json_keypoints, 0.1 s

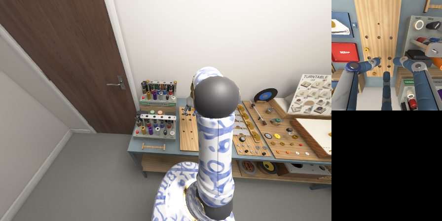R 510 19 1057, 3 2 -100, 48 88 4, 35, tips 0 -25 147, 22 12 146, -22 12 147. Base. Head 3 48. Camera 19 155 1613, 67 4 -74, 5 -100 0
{"arm": {"points": [506.3, 15.7, 1176.4, 497.1, -5.4, 1055.5, 523.1, 42.7, 1057.5], "thumb": [0.0, -25.4, 146.6], "index": [22.2, 12.3, 146.3], "middle": [-22.0, 12.4, 146.6]}, "base": [0.0, 0.0, 0.000], "head": [0.055, 0.837]}

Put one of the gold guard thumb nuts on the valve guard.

{"arm": {"points": [515.1, -15.3, 1156.4, 508.7, -40.2, 1036.0, 526.5, 11.8, 1036.9], "thumb": [0.0, -25.8, 146.4], "index": [22.4, 12.3, 146.3], "middle": [-21.5, 12.5, 146.7]}, "base": [0.0, -0.1, 0.000]}
